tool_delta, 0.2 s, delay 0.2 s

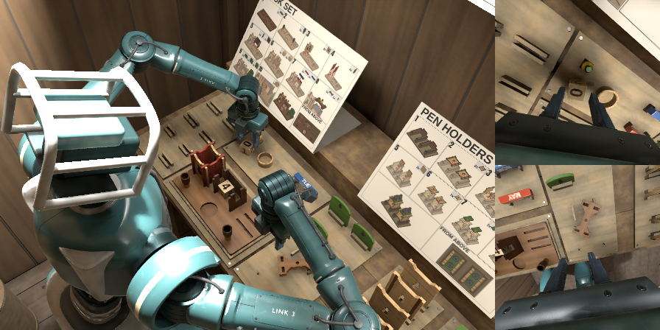R 54 1030 558, 0 100 1, 58 0 -81, 39. L -5 1137 947, 0 100 0, 84 0 -55, 45. Base. Camera 1191, 0 80 60, 100 1 0

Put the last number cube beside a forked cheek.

R501501500500500500500 L499499505 B500500500
